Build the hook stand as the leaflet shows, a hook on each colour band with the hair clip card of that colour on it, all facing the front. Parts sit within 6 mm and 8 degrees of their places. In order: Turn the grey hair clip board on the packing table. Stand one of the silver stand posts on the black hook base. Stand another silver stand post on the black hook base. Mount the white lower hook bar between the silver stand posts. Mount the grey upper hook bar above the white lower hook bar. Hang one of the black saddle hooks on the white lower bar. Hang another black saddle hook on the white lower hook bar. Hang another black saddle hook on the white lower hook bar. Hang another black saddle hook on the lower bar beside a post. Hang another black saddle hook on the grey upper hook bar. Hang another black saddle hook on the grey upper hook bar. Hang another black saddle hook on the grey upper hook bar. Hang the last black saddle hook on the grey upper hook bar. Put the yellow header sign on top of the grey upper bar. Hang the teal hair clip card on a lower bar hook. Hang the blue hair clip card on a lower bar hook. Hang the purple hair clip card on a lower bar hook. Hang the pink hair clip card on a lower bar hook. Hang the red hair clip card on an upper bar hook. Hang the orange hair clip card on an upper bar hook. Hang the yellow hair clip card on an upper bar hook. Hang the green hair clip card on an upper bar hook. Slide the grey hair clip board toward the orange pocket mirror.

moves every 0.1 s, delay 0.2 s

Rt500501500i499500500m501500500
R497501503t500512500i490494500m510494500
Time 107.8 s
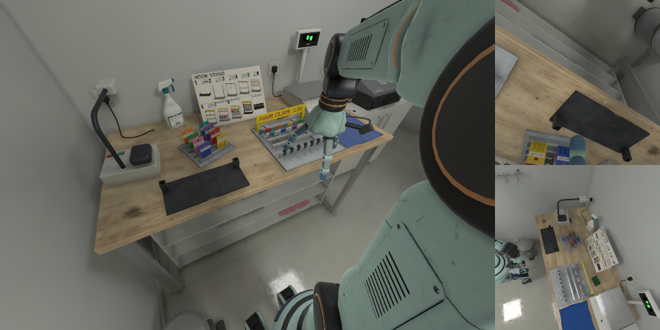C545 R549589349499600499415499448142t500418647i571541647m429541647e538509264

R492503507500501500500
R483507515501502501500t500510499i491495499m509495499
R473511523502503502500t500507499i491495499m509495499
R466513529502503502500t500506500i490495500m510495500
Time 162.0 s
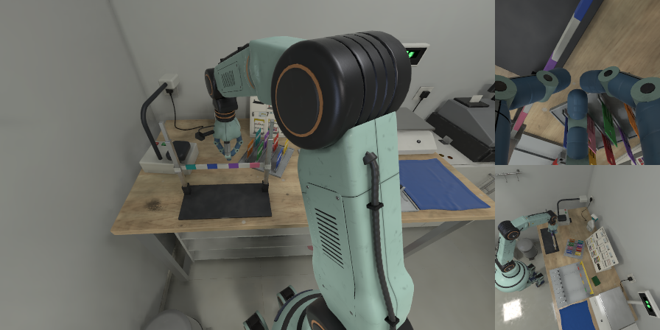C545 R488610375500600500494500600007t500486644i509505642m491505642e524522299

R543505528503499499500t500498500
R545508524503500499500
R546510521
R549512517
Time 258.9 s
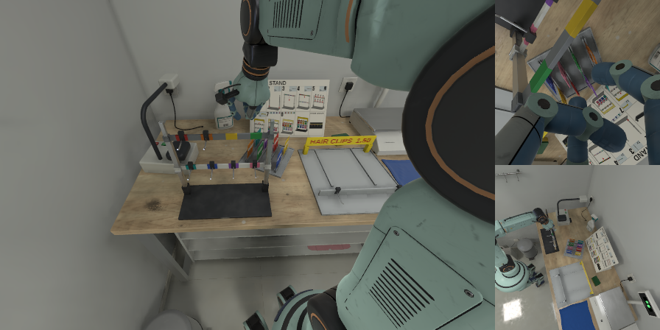C545 R502572369484595525483472594033t500529603i519511646m480511647e539509269

R550510511494493501500
R547516506497496500500
R544521501
R541528496502501499500
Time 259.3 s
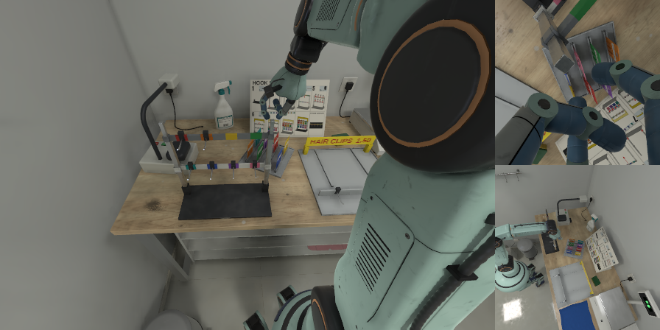C545 R524575374478597513472481594033t500529603i519511646m480511647e539511278

R539534492505503498500
R538537489506505497500
R537538487507506497500
R537539487507506497500
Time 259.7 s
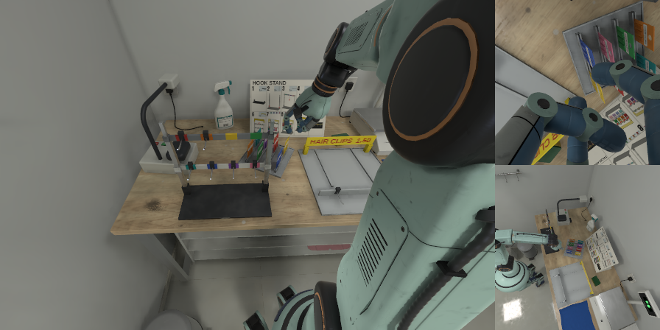C545 R544590372479596518475477594033t500529603i519511646m480511647e540511276

R537539487507506497500
R537539487508507497500
R537539488508507497500
R536539488507506498500
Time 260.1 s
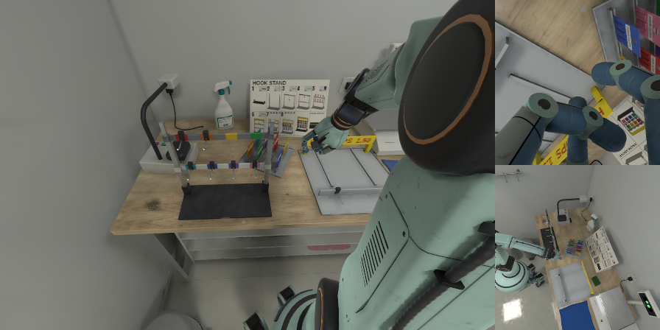C545 R561608366484594531484467593033t500529603i519511646m480511647e541510274

R536539488507506498500
R537540488507506497500
R535538488507506497500
R532535489506506498500
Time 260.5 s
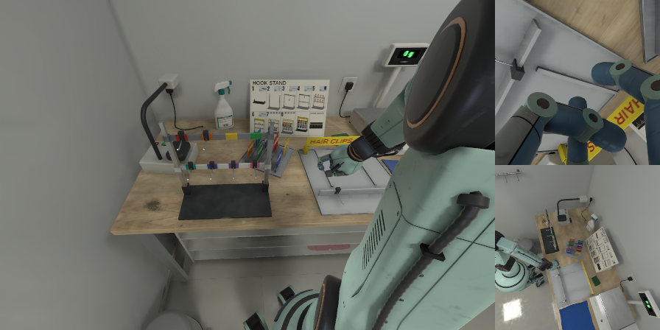C545 R576623362489591541490458590033t500529603i519511646m480511647e544511278

R528530490505505498500
R520522493504503498500
R512513496503502498500
R505505498
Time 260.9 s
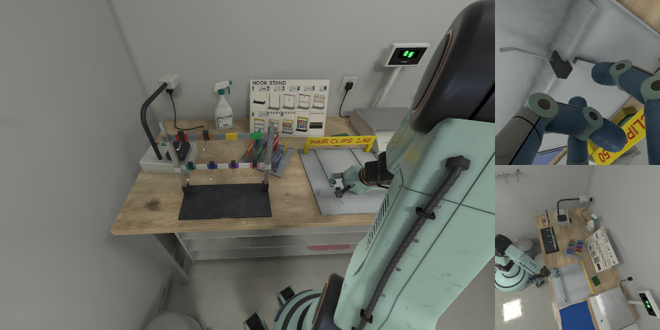C545 R589637357495587549496451587033t500529603i519511646m480511647e552514287

R501501500
hold
hold
R500502501t500500499
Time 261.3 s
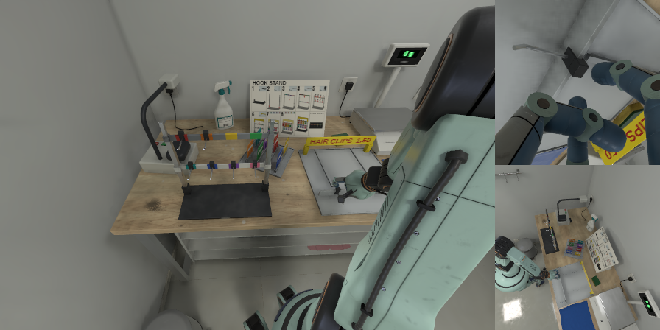C545 R591639357497586551496449586033t500529603i519511646m480511647e555515290

R500506502
R500511503
R500514504
R500511504t500500501
